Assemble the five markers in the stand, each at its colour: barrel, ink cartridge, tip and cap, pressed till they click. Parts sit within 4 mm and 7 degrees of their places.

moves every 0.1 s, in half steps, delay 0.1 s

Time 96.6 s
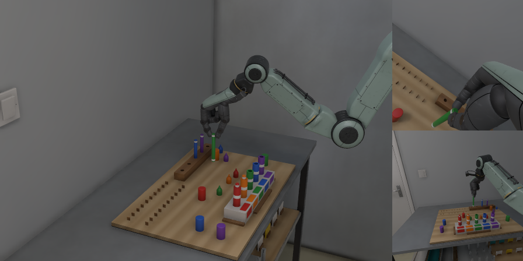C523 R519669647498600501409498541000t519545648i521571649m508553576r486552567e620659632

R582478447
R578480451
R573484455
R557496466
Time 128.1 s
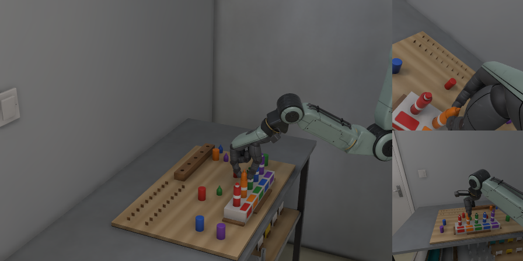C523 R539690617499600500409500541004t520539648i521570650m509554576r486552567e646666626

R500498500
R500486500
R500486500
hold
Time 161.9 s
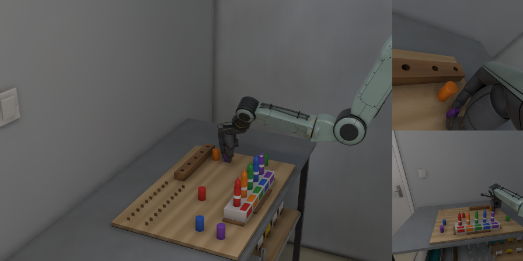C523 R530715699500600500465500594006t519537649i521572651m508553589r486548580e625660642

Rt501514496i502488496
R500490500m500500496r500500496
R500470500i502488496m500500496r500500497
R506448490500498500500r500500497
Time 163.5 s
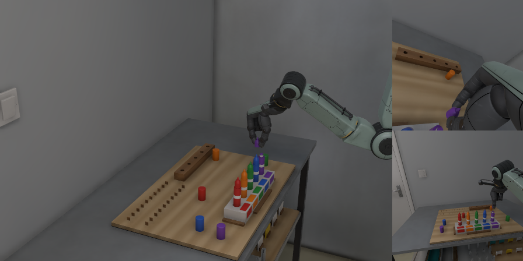C523 R555681660499600501444499583005t520539648i522571650m508554576r486551568e651667630

R508512488
R502514496
hold
hold
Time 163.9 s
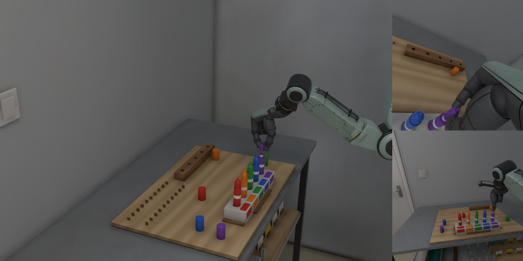C523 R557683656500600500441500581005t520539648i522571650m508554576r486551568e654667629

hold
R500500500506500502500
R500498500512500506500
R502498498518500507500
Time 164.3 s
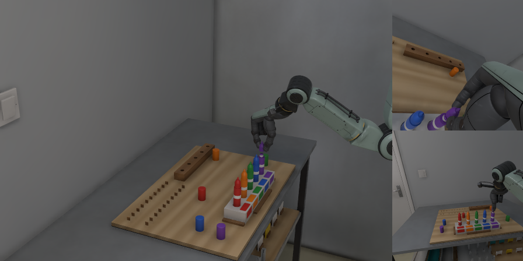C523 R557684656499600503441497581005t520539648i522571650m508554576r486551568e655667629

R504498498522500509500
R502500498520500507500
R500500498514500506500
R500500500
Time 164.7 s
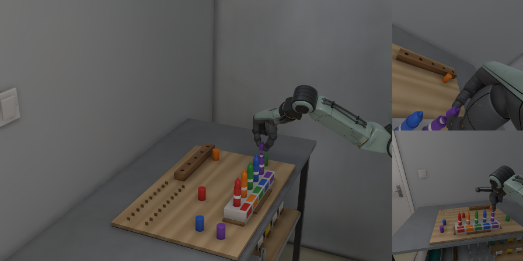C523 R558683656494598518442482579005t520539648i522571650m508554576r486551568e660667629

R500500500502500502500
hold
hold
R500500502496500498500
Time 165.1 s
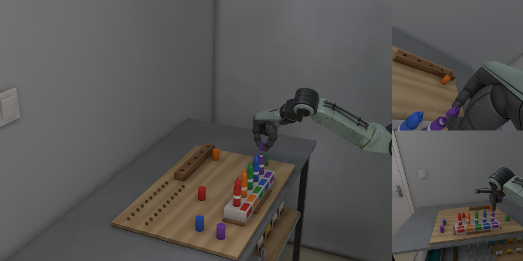C523 R557683656493598520442479579005t520539648i522571650m508554576r486551568e662667629

R500500502490500496500
R500500502486500494500
R500500502486500494500
R500502500488500494500
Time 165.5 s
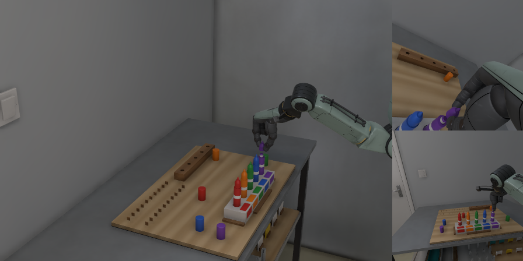C523 R558683656495599513442486580005t520539648i522571650m508554576r486551568e660667629

R500500500490500496500
hold
hold
hold
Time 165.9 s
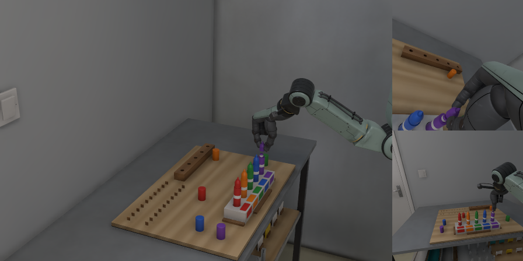C523 R558683656497600506442494581005t520539648i522571650m508554576r486551568e657667629

R498508500
R498514500
R500514500
R500512500
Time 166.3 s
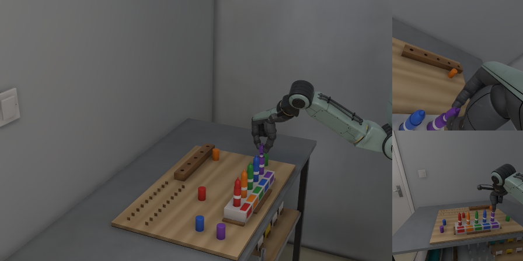C523 R557685656497600506442493581005t520539648i522571650m508554576r486551568e658667629

R500510500
R500508500
R500506500
hold
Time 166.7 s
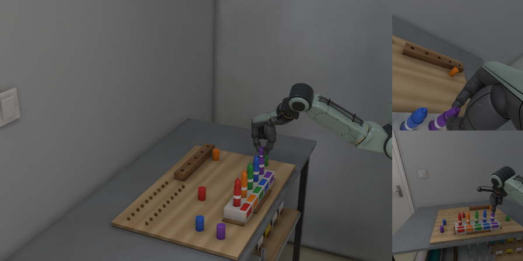C523 R557687656497600506442493581005t520539648i522571650m508554576r486551568e659667629

hold
hold
R500508500t503514497i502486496
R500516500t503514496i502486495
R500518500
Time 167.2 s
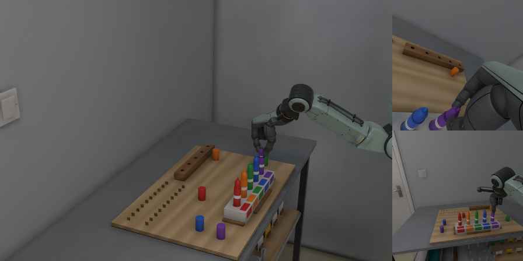C523 R557688656497600506442493581005t520539648i522571650m508554576r486551568e659667629

R500514500i502485495
R502512500
R500508500
R500498500
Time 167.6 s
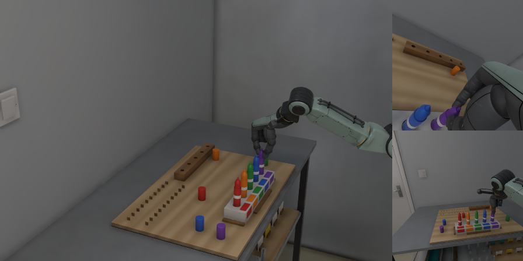C523 R557690656497600506442493581004t521539648i521571650m508554575r486551568e660667629

R500488500
R500488500
R500492500
hold
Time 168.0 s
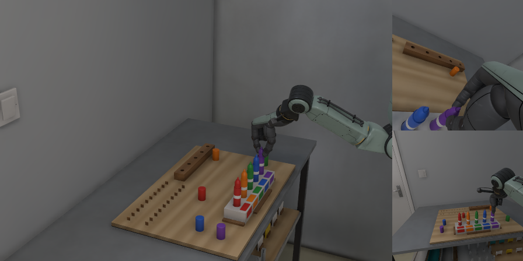C523 R557688656497600506442493581004t521539648i521571650m508554575r486551568e659667629

Rt500514496
Rt500510497i502489496
R500504500t500503499i501496499
R500508500t501500500i500501500
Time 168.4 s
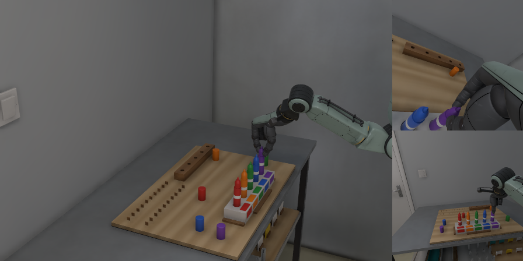C523 R557688656497600506442493581004t520539648i521571650m508554575r486551568e659667629

Rt501500500
Rt501500500i500501500
Rt500499500i500501500
R500496500t500497500i499503500
